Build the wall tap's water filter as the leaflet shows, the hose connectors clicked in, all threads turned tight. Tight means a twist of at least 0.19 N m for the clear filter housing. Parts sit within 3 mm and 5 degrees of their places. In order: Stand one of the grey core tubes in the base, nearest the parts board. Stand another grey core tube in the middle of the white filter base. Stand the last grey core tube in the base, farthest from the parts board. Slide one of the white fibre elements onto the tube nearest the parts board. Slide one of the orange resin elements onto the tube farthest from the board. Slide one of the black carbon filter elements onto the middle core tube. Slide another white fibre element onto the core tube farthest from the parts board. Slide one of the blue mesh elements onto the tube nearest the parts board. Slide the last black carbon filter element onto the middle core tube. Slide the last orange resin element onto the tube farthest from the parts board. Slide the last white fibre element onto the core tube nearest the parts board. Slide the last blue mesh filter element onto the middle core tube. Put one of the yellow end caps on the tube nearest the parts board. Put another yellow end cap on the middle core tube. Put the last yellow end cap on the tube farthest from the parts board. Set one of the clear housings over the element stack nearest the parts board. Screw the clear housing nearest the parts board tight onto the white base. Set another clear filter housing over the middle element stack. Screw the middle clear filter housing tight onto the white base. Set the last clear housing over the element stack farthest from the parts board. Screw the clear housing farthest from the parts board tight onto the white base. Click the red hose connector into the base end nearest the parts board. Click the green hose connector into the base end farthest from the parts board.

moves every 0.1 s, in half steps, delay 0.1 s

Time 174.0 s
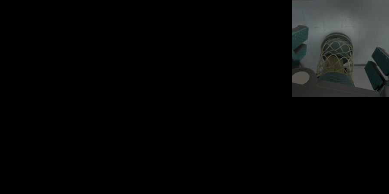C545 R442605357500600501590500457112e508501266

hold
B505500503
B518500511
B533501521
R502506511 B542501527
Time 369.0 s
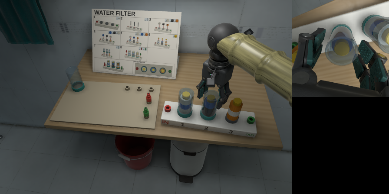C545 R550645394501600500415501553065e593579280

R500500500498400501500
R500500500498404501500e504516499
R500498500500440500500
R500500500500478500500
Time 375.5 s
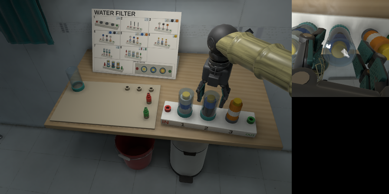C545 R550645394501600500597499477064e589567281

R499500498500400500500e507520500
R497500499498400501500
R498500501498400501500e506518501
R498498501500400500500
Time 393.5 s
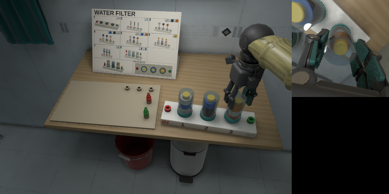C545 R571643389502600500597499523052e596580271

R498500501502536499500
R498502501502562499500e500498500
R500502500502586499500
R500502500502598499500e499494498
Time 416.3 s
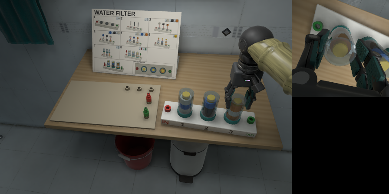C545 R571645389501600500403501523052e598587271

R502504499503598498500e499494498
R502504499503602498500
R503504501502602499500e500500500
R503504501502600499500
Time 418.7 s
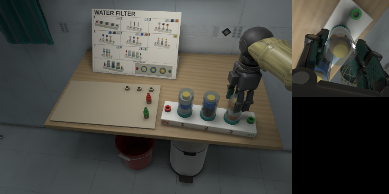C545 R571645389502600500505500400053e595576271

hold
hold
R501500502500504500512
hold
hold
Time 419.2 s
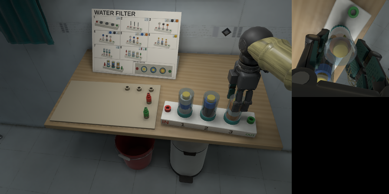C545 R571645389501600500501500400052e595576271

hold
hold
hold
R496490501
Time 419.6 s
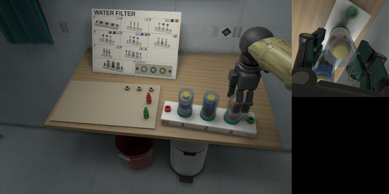C545 R572646390501600500500500400065e595576271

R494466502
R486444504e494482502
R470428510e489474509
R447430518e484468523
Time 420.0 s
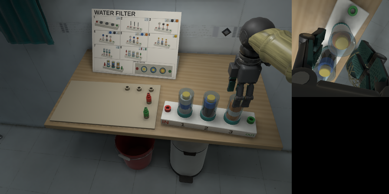C545 R568635391501600500500500400065e593572272

R421450530e477468541
R406478535500500500475e474474552
R401498538e472478559
R400512537e472484559
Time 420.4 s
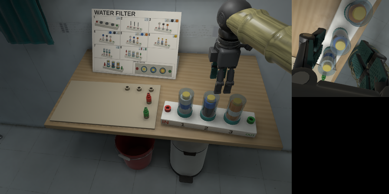C545 R549628398502600500500500400048e588566283

R399520535e469488563
R400520537e468490564
R398518538e463490564
R400518537e460490567
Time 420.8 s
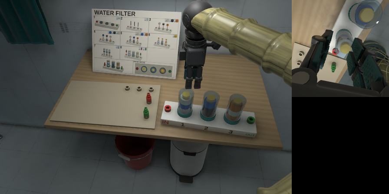C545 R527633405502600500500500400040e580563297

R400518537e459492565
R401520536e457496566
R404528536e454502566
R410542535e454508566
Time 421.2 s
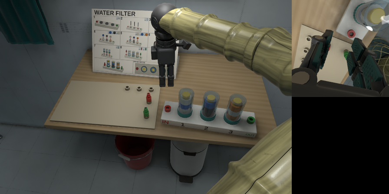C545 R505638413502600500500500400039e569562313

R425556527e463518557
R444564520
R469564511
R486548504
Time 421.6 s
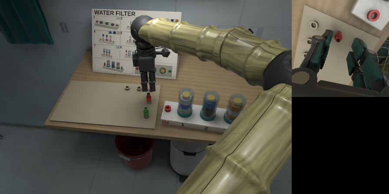C545 R492652418502600500500500400040e562566323

R496524501
Re508510497
R501498497501500502500
hold
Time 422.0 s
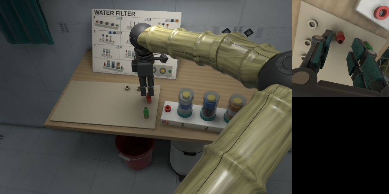C545 R492655418501600500500500400039e563568324

R500508500
R500524500
R501538502
R501544502
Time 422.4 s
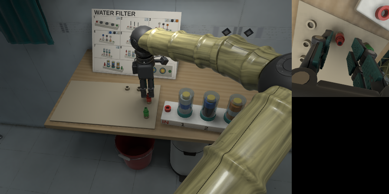C545 R492660418501600500500500400040e563569325

R500540500e505520504
R499532498e507522503
R499524498
R500516500
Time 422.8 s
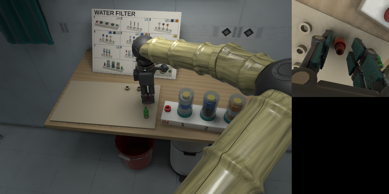C545 R492667418500600500500500400040e563573326

R500508500
hold
hold
R500498500501500502471
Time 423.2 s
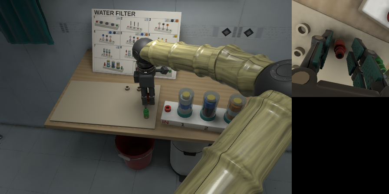C545 R492668418501600500500500400040e563574326

hold
hold
hold
hold
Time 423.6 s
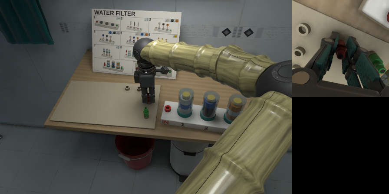C545 R492668418500600501500501400018e564574326

hold
R498494501500500500492
R498482501
R502470496
R513464487501498497500
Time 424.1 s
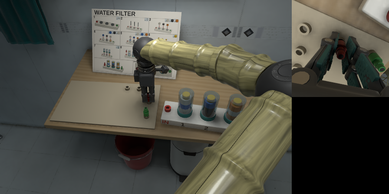C545 R492666418500600501500501400018e564572325

R529464474500496500500e523488469
R545464463500494500500e539492451
R556466454500492500500e544490440
R557468451500492500500e542490437
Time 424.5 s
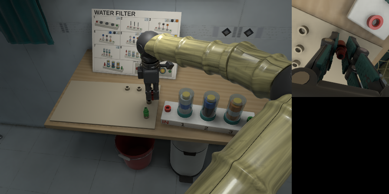C545 R500658412500600502504502400018e571569315

R552478455497494499500e538496442
R541494464497494499500e529504457
R528506477
R514506489
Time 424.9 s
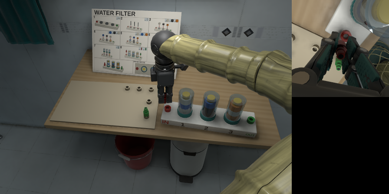C545 R510654403500600501509501400018e578569305

hold
hold
hold
hold
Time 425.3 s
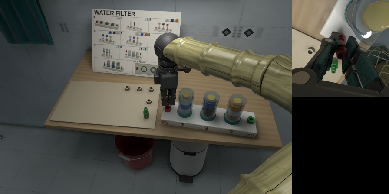C545 R511655402500600501509501400018e578569304

hold
hold
R501500502
hold
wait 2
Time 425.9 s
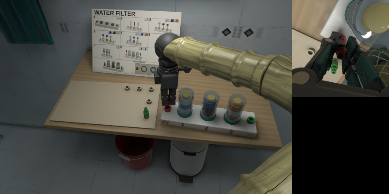C545 R512655402500600501509501400018e578569304

R496506498
R497512495497500499500
R498514497
R500514500
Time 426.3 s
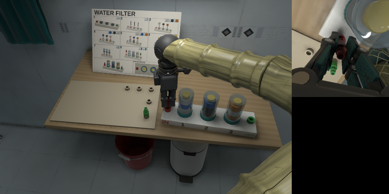C545 R511657401500600499509499400018e578569305

R500512500
R500510500
R497506499
hold
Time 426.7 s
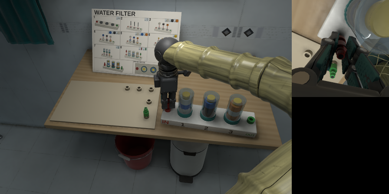C545 R511659401501600499509499400018e578570305

R500500500
R500500500498500501500
hold
hold
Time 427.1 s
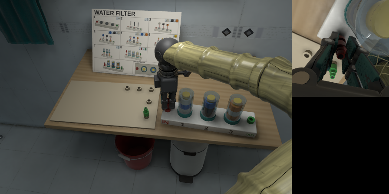C545 R512659401500600499509499400018e578570306

R499508498e502510503
R500516500e503516505
R500522500
R500522500
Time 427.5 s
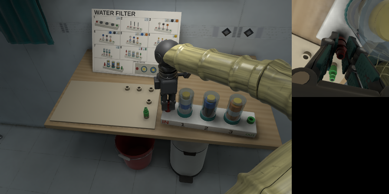C545 R512661402500600499509499400018e578572306

R499528498
R499534498
hold
hold
R500522500
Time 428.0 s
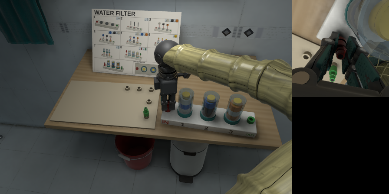C545 R511661401501600500508500400018e578572306

R500510500
R500502500
R499496498
R499494498
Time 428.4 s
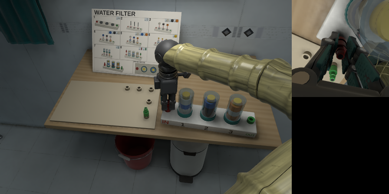C545 R511661402500600499509499400018e578571306

Re501504502
hold
hold
R499488498
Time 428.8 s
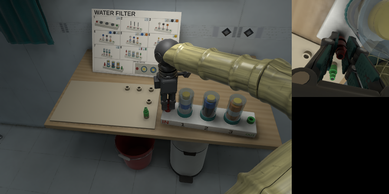C545 R511661402500600499509499400018e578571306

R499478498
R499472498
R498476501
R498486501
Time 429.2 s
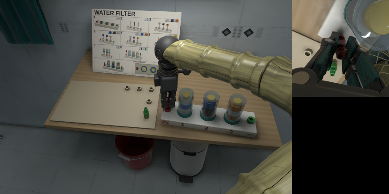C545 R511656401500600499509499400018e578569305

hold
R500498500
hold
R498500501
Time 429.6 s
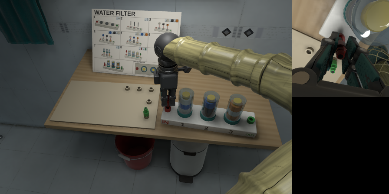C545 R512655401500600499509499400018e578568305

R498508501502500499500
R500514500503500501500e506512498
R500514500e508514497
R500512500
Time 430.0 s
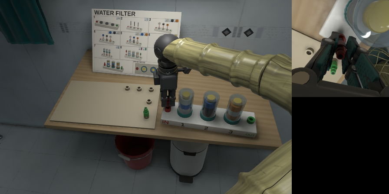C545 R511657401500600500509500400018e579570305

R499512498
R497512499
hold
hold
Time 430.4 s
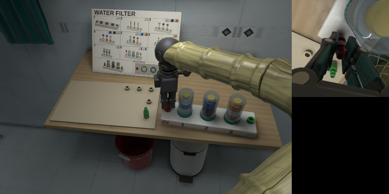C545 R511659401500600500509500400018e579571305

hold
R500508500
R500518500
R500524500
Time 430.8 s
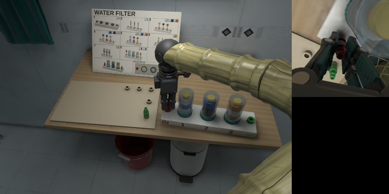C545 R511661401500600500509500400018e579571305

R500526500e500514507
R500534500e503520505
R500540500
R500540500
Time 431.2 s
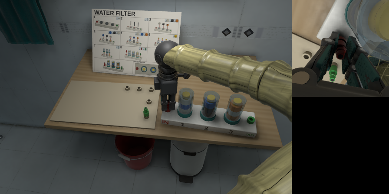C545 R511661401500600501508501400018e579572306

hold
hold
R500524500
R500510500
R500500500
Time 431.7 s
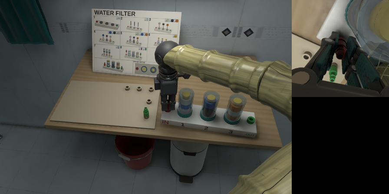C545 R512662402500600500509500400017e579572305

R497494499
hold
R497492499
hold
hold
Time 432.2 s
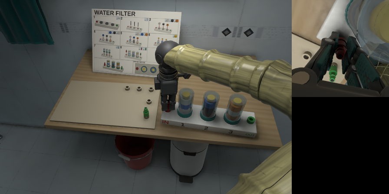C545 R512662402500600500509500400017e579571305

R497492499500500500516
hold
hold
hold
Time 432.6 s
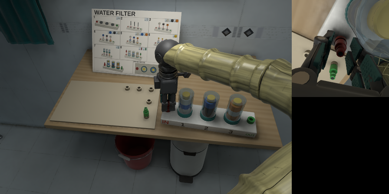C545 R511660401500600501509501400034e579571305

R500492500499500498506e502502499
R497468499e499492496
R479448497e493478497
R452442493
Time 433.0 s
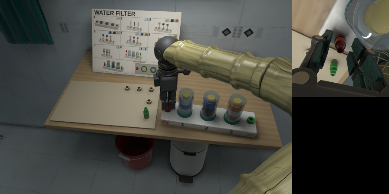C545 R510654401500600500509500400040e578569305

R432460491
R419492489e472482530
R424518490e475496535
R445530493500500500500e482502528
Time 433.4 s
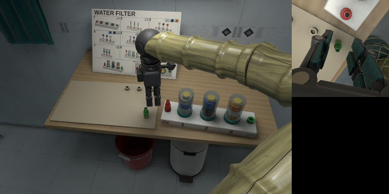C545 R494651399501600500509500400040e572564311

R468526495e489506519
R486512497
hold
hold
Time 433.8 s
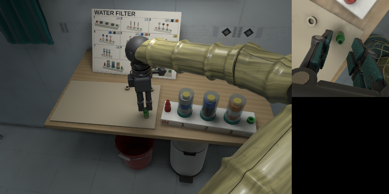C545 R490655398501600500509500400040e570565313

R500518500
R500536500
R500544500e505522508
R500542500e505524508
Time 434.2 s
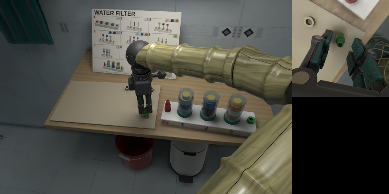C545 R490661398501600500509500400040e570567315

R499538498
R500528500
R498516501503500501500
R500510500
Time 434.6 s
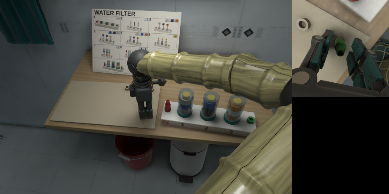C545 R490667398500600501509501400040e571570316

R501504497500500500500
R500502500
R498500501
R500500500500500500471
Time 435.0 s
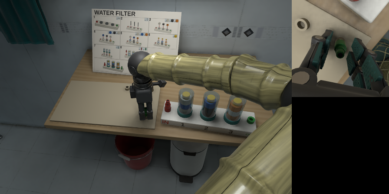C545 R490668398500600501509501400040e571570316

hold
hold
hold
hold
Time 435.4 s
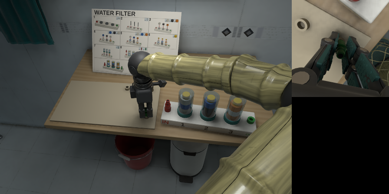C545 R490668398500600501509501400018e571570316

hold
R497496499500500500492
R497482499
R500466500e502490492
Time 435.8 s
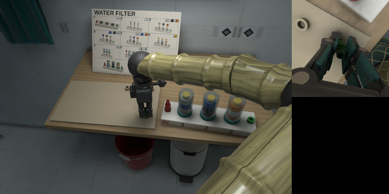C545 R490667398500600501509501400018e570569316

R500448500e503484486
R502432499e501472483
R509414499e502464475
R521402496e508464464
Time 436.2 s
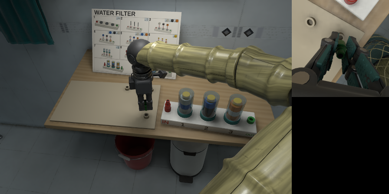C545 R491652398500600501509501400018e571564311

R545406492e517472453
R568418491e526480445
R586438489e532490439
R597456487e536504438
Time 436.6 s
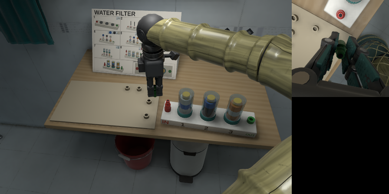C545 R505634396500600501509501400018e577559299

R603470486e538512437
R607478485e535514439
R607482485e532516443
R607482485e529516445
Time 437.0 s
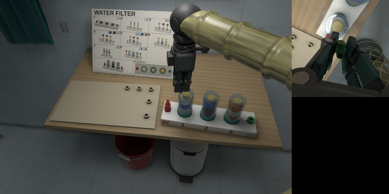C545 R528628393500600501509501400018e585563285

R607482485e526516448
R606482486499500498500e522516453
R606480486e519514456
R607480485e517514460
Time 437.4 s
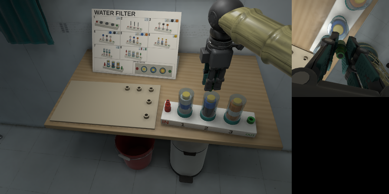C545 R552624390500600501509501400018e591566274

R606482486e515514464
R606490486e513514468
R603510486e515522471
R592536488e514526477
